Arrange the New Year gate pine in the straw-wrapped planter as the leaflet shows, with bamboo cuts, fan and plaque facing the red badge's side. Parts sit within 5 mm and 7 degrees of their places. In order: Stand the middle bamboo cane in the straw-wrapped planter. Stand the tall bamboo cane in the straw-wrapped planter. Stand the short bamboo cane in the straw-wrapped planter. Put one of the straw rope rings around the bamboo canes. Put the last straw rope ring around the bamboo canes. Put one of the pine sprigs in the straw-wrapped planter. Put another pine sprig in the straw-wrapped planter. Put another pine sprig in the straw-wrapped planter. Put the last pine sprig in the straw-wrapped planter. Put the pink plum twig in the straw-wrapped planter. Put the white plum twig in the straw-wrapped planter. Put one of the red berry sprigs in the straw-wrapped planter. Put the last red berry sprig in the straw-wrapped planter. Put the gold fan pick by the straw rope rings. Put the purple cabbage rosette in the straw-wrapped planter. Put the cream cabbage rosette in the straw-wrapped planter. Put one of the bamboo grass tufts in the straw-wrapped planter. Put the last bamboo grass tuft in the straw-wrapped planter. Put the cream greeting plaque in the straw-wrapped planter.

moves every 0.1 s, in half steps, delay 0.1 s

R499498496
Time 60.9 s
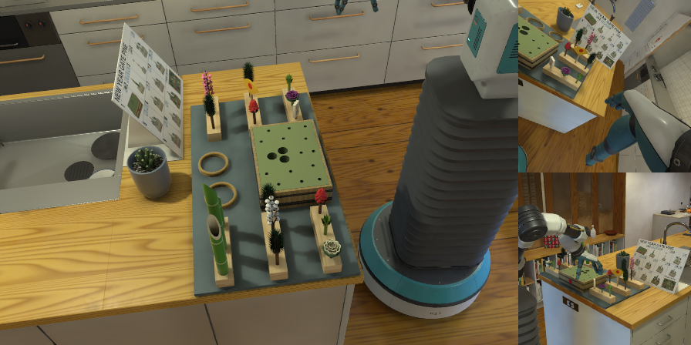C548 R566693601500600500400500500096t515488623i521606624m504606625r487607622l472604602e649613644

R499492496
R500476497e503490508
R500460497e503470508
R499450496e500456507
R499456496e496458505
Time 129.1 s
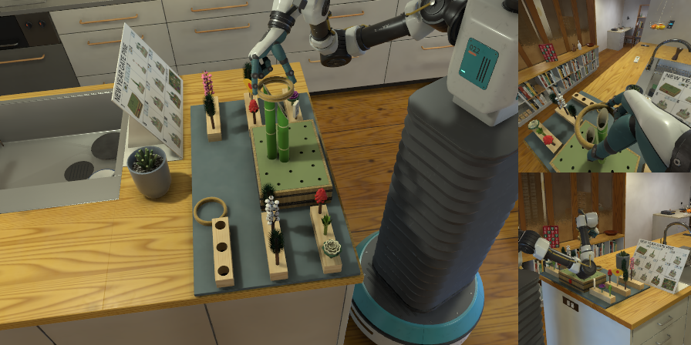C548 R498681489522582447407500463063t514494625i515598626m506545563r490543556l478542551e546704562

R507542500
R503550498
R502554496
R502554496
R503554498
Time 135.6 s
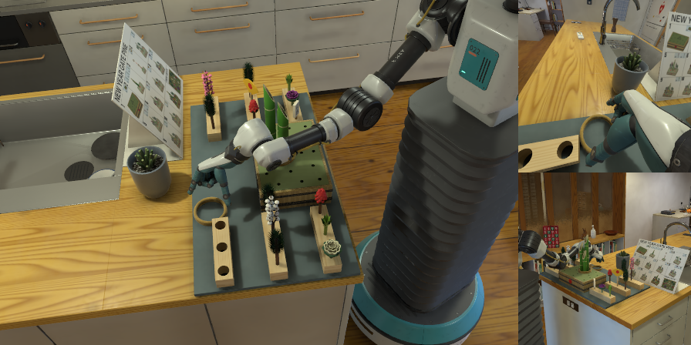C548 R450745451481587454408500538072t515487623i515604624m506544574r490540566l478539560e556709495

R503512500497502502500
hold
R504498499
hold
hold
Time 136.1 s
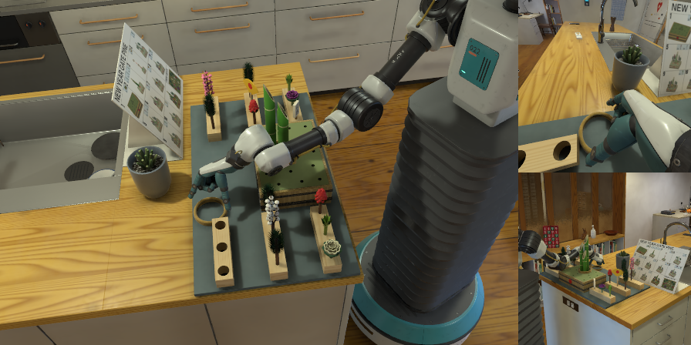C548 R450748451480586453408500539072t515487623i515604624m506544574r490540566l478539560e557710497

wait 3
R504508499
R504520499
R506528501
R503528500
R503526500501498502500
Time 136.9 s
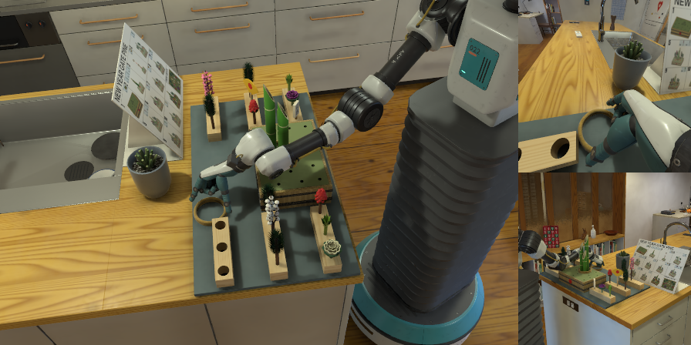C548 R450752451480586453408500539072t515487623i515604624m506544574r490540566l478539560e557710497

R503518500
R503508500
hold
hold
Rt500506501i500495501
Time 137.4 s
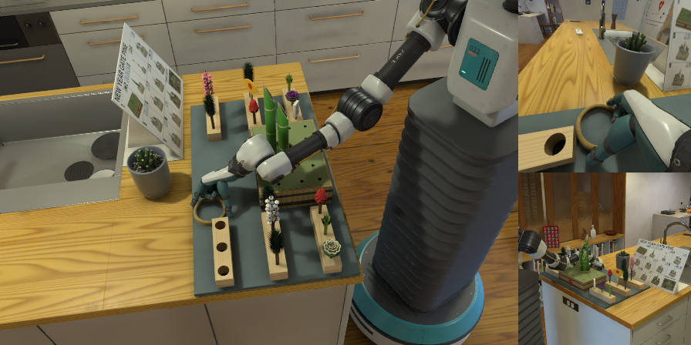C548 R450757451480586453408500539072t515487623i515604624m506544574r490540566l478539560e557710497

Rt500512501i500489501
Rt500509501i500492501
Rt500505502i500498501
Rt500507503i500495502m500500498r500500498l501501498
Rt500512503i500489503m500500497r500500497
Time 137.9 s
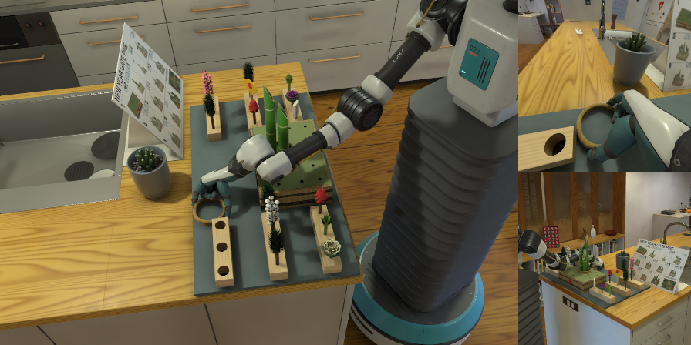C548 R450757451480586453408500539064t515493624i515600625m506544574r490540566l478539560e557710497

Rm500500497l501501497
Rm500500497r500500497l501500497
Rt500511502m500500497r500500497
Rm500500497l500500498
Rm500500497r500500497l500500498
hold
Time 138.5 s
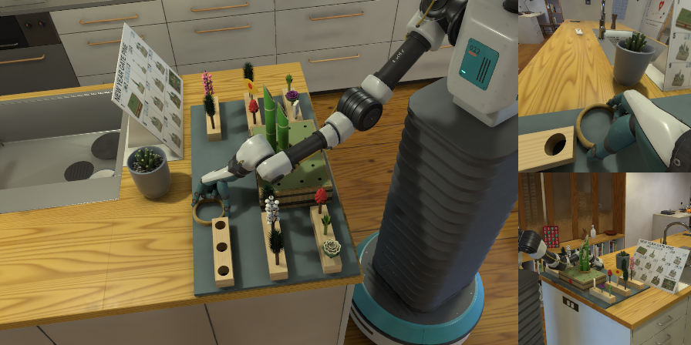C548 R450757451480586453408500539064t515493625i515600625m506544568r490540561l479540555e557710497

R504484499m500500497r500501497l500501498
R504462499
R504436495m500500497r500501498l500501498
R504416492
R505400486500498500500i501488503m500501498r499501498l500501498
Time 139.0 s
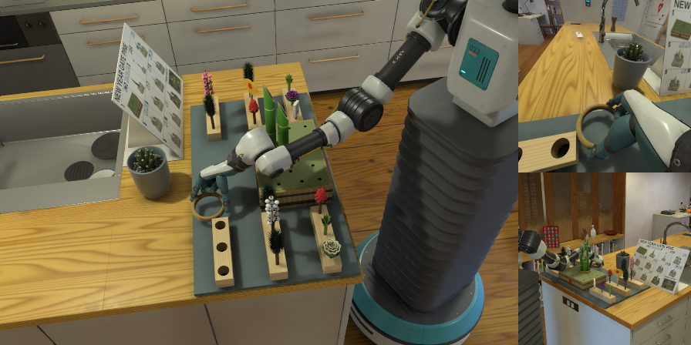C548 R450749451480586453408499539064t514494625i514600625m506544564r490541558l479541552e557711497

R507390482500494500500
R509384481498492501500
R513384483498488501500
R516382488499484498500
R521382495499480498500
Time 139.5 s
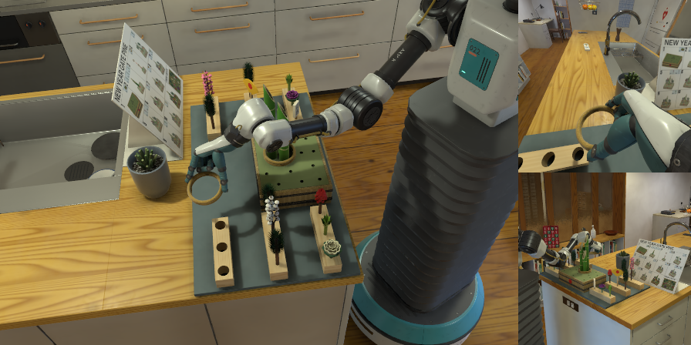C548 R452722447482585451405499533064t515493624i515598626m506545563r490542556l478542551e556706494

R524384505498476501500
R529390516498474501500
R536392528498472501500
R541396539499468498500
R546404548499466498500
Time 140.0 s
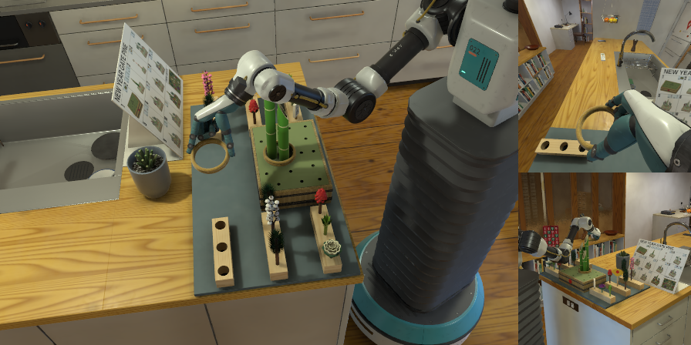C548 R459695450493584447401499512064t515493624i515598626m506545563r490542556l478542551e551701495

R550410558497464500500
R555420564497466500500
R558426569499466498500
R562434574499468498500
R566444576498470497500
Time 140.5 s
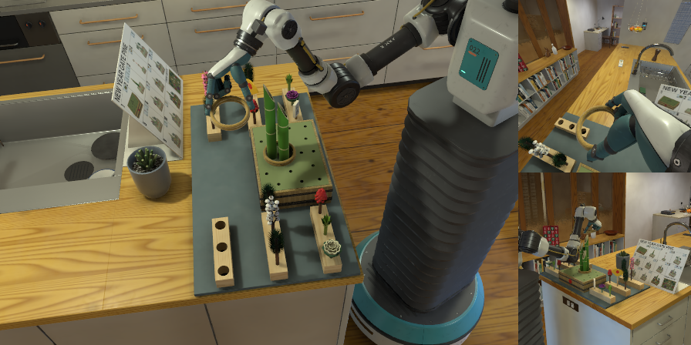C548 R472675466509584446402499483064t515493624i515598626m506545563r490542556l478542551e542698508

R573456578496474498500t501512502i499491502r500501500
R577464577496476498500
R578480569498482497500
R574494557498488497500
R560506538498494497500
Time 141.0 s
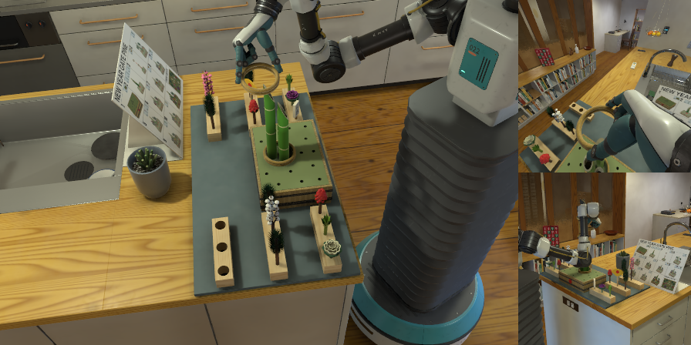C548 R490667484519583447407499464064t515493624i514598626m506545563r490543556l478542551e537698536

R540512520
R521514505
R509518498
R503514498
hold
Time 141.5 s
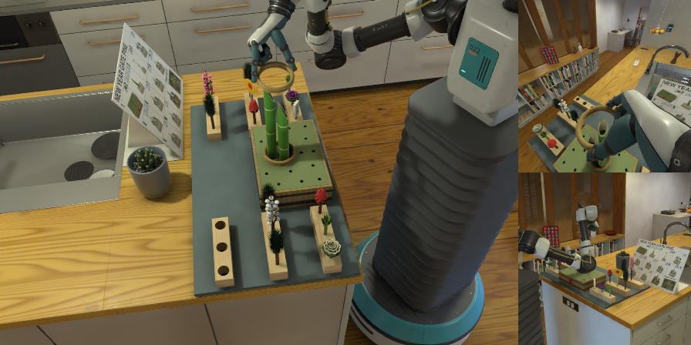C548 R497671488521582447407500462064t515493624i514598626m506545563r490543556l478542551e541699554

hold
hold
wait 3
Rt499512502i501490502
R502496496
hold
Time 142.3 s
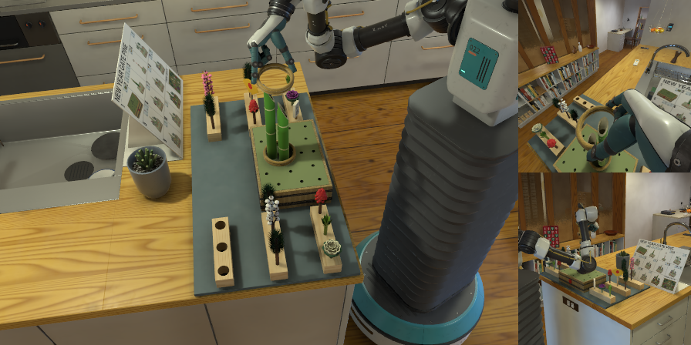C548 R497671488521582447407500462064t515493624i515598626m506545563r490543556l478542551e541700555

hold
Ri501493502
hold
hold
R503496500490500497500
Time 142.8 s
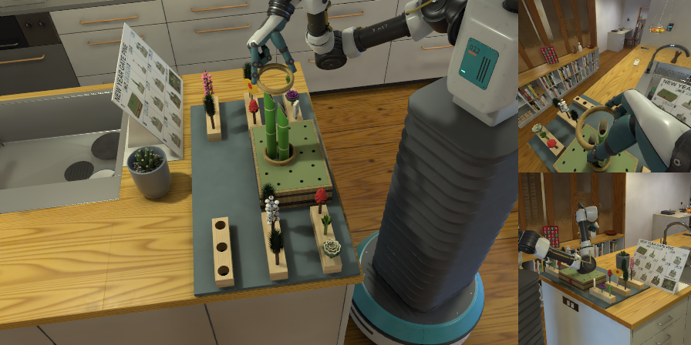C548 R497671488521582447407500462064t514493624i516598626m506545563r490543556l478542551e541700555

R500496503481500494500
R499496506475500493500t501512503i499490502
R499498506475500493500
R501508502484500495500
R502522499
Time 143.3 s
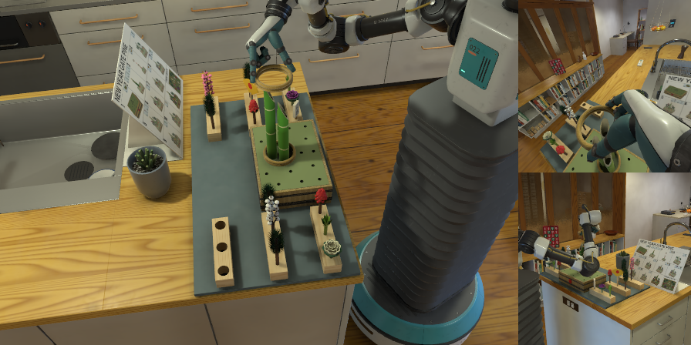C548 R496671489525571435407498463064t514493625i515599626m506545563r490543556l478542551e546697569

R502530496
R502532496
R505532496
R507534500
R510534500
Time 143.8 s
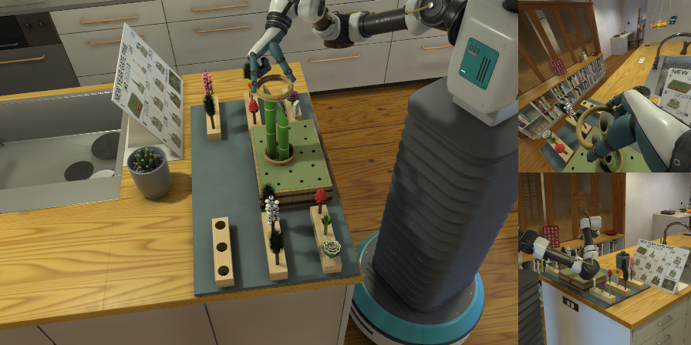C548 R497680489526570434407498463064t515493625i515599626m506545563r490543556l478542551e550697576

R510536500
R506542498
R503550498
R502554496
R502554496
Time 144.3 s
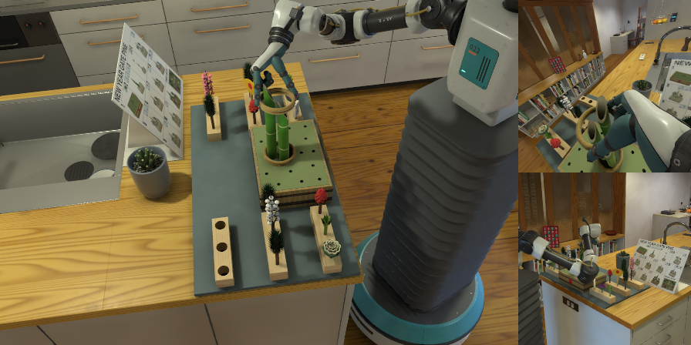C548 R498691489526570434407498463064t515493625i515599626m506545563r490543556l478542551e556699582

R503556498
R502558499
R502568499t502512502
R500580497
R502586496
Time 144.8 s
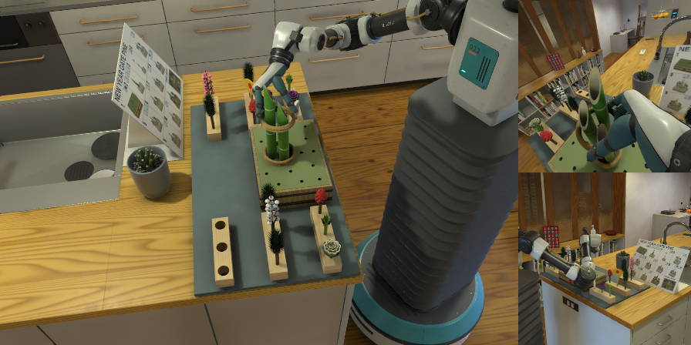C548 R498707489526570433407498462064t515493625i515599626m506545563r490543556l478542551e561705583

R502588496
R502586499
R502584499t499512502i500491502
R502558499
R503532498
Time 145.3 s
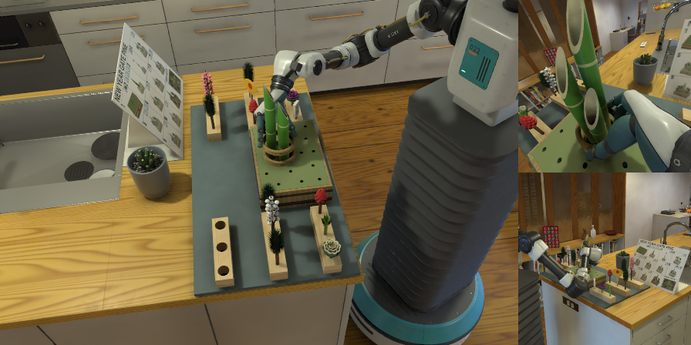C548 R498729489526570433407498462064t516493624i515598626m506545563r490543556l478542551e570717578

R502514499
R500510497t500509502i500493502
R500504497t500503501i500498501
Rt500499500i500501500
Rt500498499i500504499
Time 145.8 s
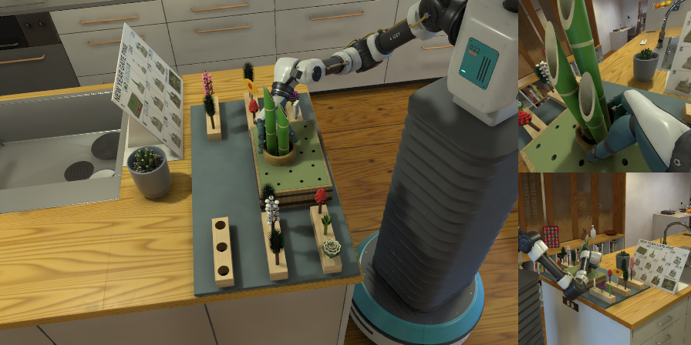C548 R498733489526570434407498463065t515492624i515599626m506545563r490543556l478542551e573720576

Rt500497499
hold
Rt500497499i500502499m500499503r500499502l500499502
Ri500502499m500500506r500497504l500499503
Ri500503499m500500506r500498506l501497504
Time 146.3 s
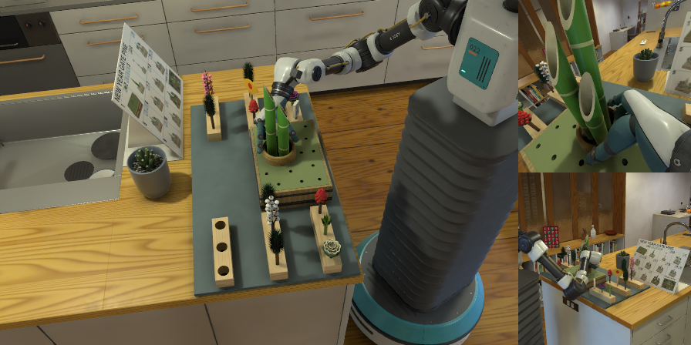C548 R498733489526570434407498463069t515489623i515601625m506544564r490542557l478541552e573720576

Rm500500506r500500504l501499505
Rm500499505r500500504
Ri500503499m500499504r500501503l500500503
Rr500500502
Rm500500502r500500502l500500502
hold
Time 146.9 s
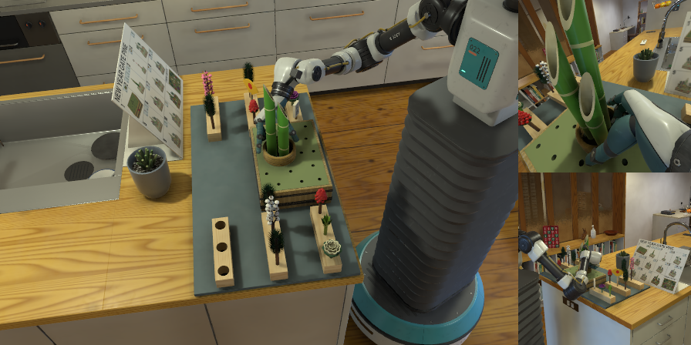C548 R498733489526570434407498463072t515488623i515605624m506543573r490541564l478539558e572720576

hold
Rr500500501
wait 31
R502494499
R499472508
R493450518
R487444522500498500500
R479450523501494502500t500511502i500495502
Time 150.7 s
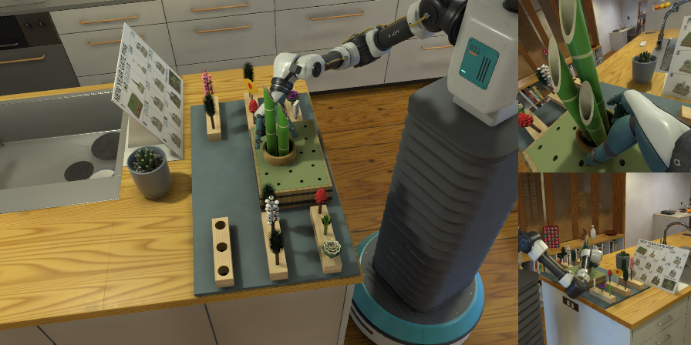C548 R497729491525570434407498463072t515488623i515605624m506544574r490541566l478540559e570716580

R457450529506486501500t500517502i500489502
R433444537510476503500t500516501i500489501
R416442544512472506500t500512500i500488500
R411446548514470509500t500510500i500490500
R412452552518474511500i500488500
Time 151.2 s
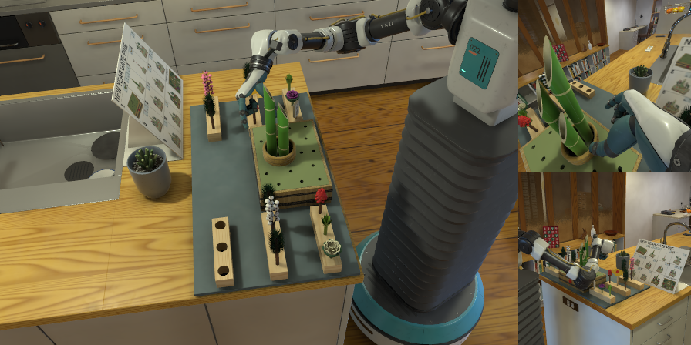C548 R485716500533574442414499450048t515505625i515593625m506544574r490541566l478540559e557705578

R416456554519476513500t500507500i500496500m500500499
R418464560522482516500t500502500i500497500m501500500
R419472562524484519500t500502500i500498500m500500499
R420486566527488523500t500505500i501493500m500500498r500500498l501500499
R426498565528492524500t500500499i500498500m499500500r500499500l501500500
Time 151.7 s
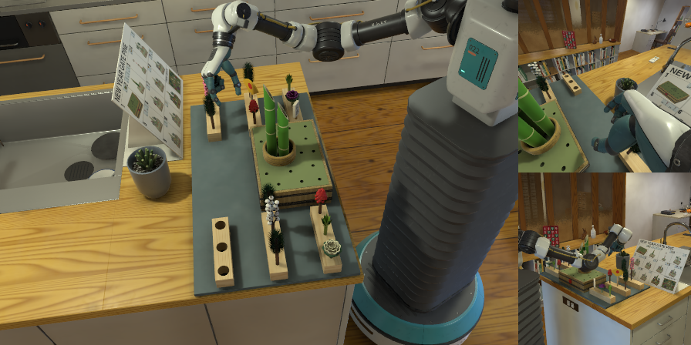C548 R462707516533586461425499434035t515513625i515583626m507544574r490541566l478540559e539694557

R439514555527496523500t500499500m500500501
R452524543525498521500t500497500r500500501
R473524527518498514500
R489516513
hold
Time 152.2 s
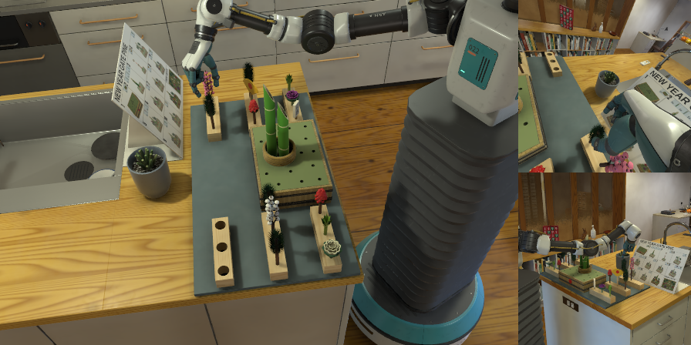C548 R447711528520596480429500430034t515513625i515581626m506544574r490540566l479539559e531678545

R503500500502502503500
hold
hold
hold
hold
hold
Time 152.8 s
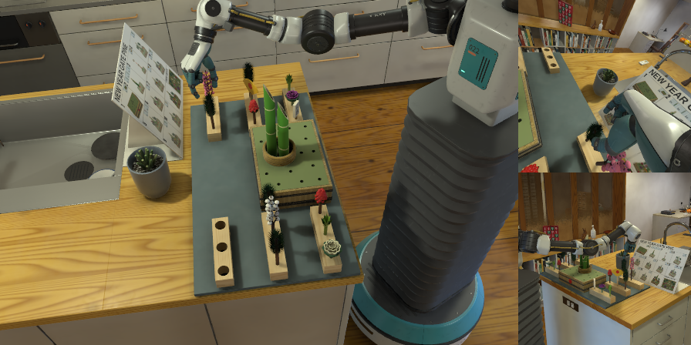C548 R446712529518597481429500430034t515513625i515581626m506544574r490540566l479540559e531678545

R508496501
hold
R508496501
hold
hold
hold
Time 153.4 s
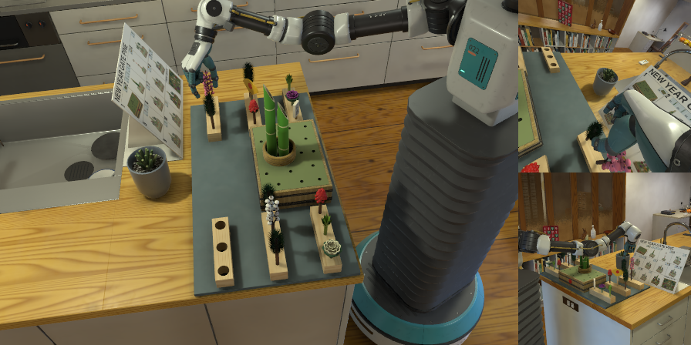C548 R446712529518597481429500430034t515513625i515581626m506544574r490540566l479540559e531679546

R506508498
R506522498
R506530498
R506528498
R506524498
R507518500
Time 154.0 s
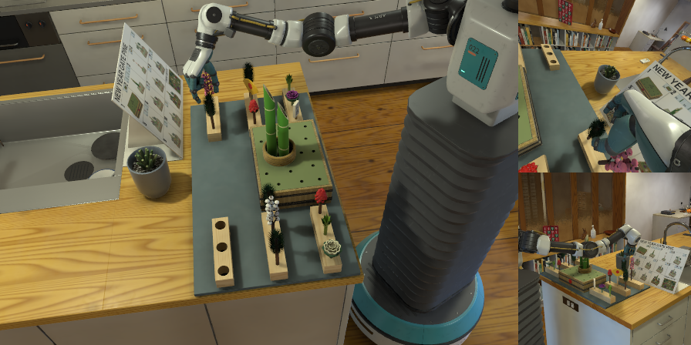C548 R446718529518597481429500430034t515513625i515581626m506544574r490540566l479540559e532681546

R507510500
R507502500
hold
Rt500507500i500494500
Rt500513500i500488500
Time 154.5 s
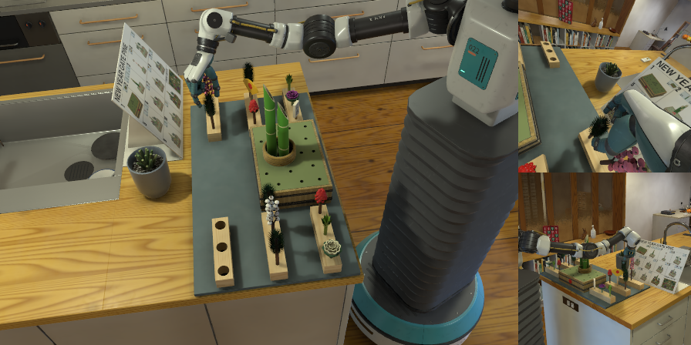C548 R447721529518597481429500430034t515513625i515581626m506544574r490540566l479540559e532683546

Ri500488500
Rt500501500i500498500
Rt500504499i501494499m500500499r500500499l500500499
Rt501510497i502489497m500500497r500500497l500500497
Rt501514497i502486497
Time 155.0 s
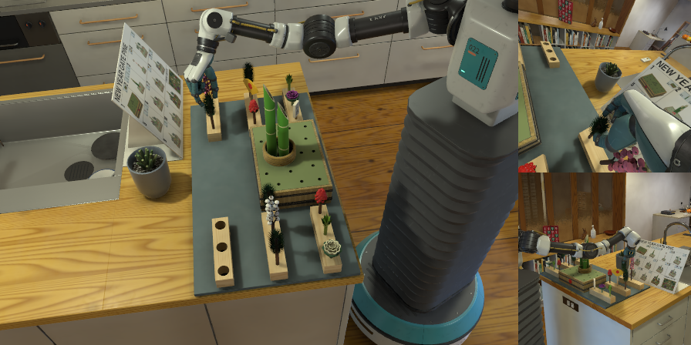C548 R447721529518597481429500430022t515521625i515573626m506544574r490540566l479540559e532683546

Rm500500497r500500497
Rt501515497i501486497m500500497r500500497l501500498
Rm500500497l501501498
Rm500500497r500500497l501501498
Rm500500497r500500497l500500498
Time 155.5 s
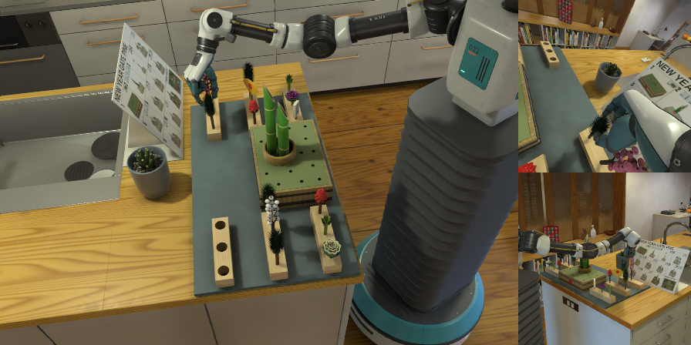C548 R446721529518597481429500430020t515522624i515571625m506544569r490540561l479540555e532683546

R506480498
R506456498m500500497r500501497l500500498
R504434499
R507428500
R509434496m500501498r499501499l500501499
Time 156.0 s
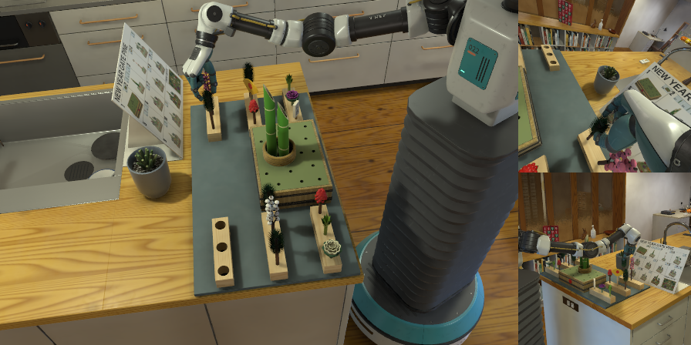C548 R446715529518597481429500430020t515522624i515571625m506544565r490541557l479540552e532681546

R512450493
R521456482
R537454470500502500500r500502499l500501499
R551446458500504500500
R565448450500504500500
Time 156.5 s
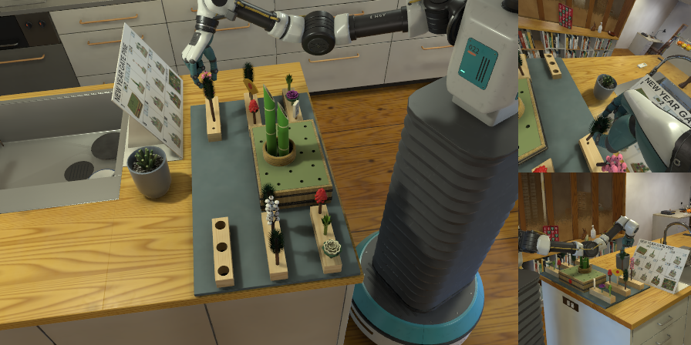C548 R450702526518597481428500430021t515522624i515571625m506545563r490542556l478541551e532682547

R575450443499506498500
R585460437499508498500
R595470433499512498500
R600488434499516498500
R601504438499522498500
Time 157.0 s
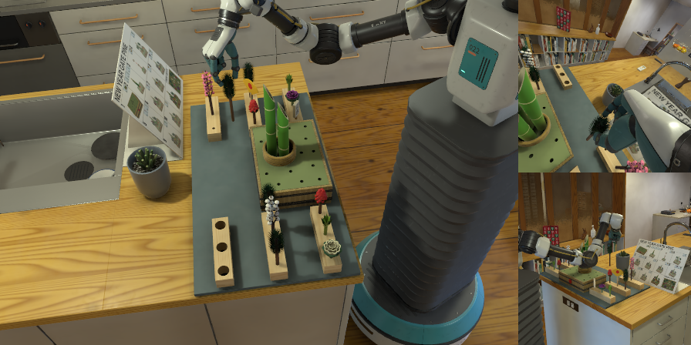C548 R468691512516597481423500436021t515522624i515571625m506545563r490543556l478542551e538695553

R584518453499522498500
R562526469499520498500
R534526485499514498500
R515522494
R506514498
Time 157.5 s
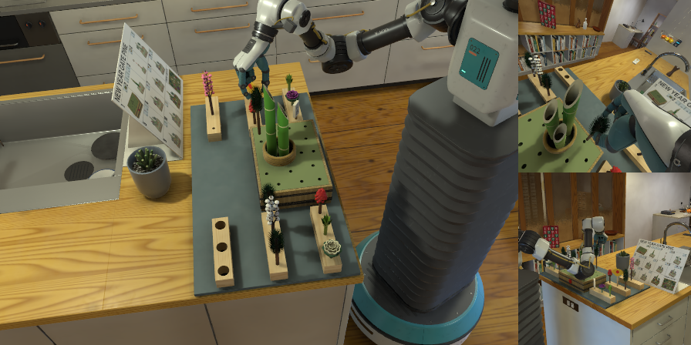C548 R486696502513597478414499449021t515522624i515571625m506545563r490543556l478542551e547707558

hold
hold
hold
R503496498500502500500
hold
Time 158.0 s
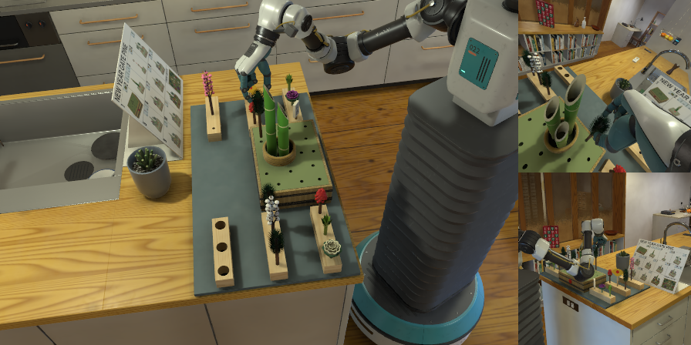C548 R486698502513597477413500450021t515522624i515571625m506545563r490543556l478542551e548708559

R502504499
R502518499
R502524499
R503516498
R503508498
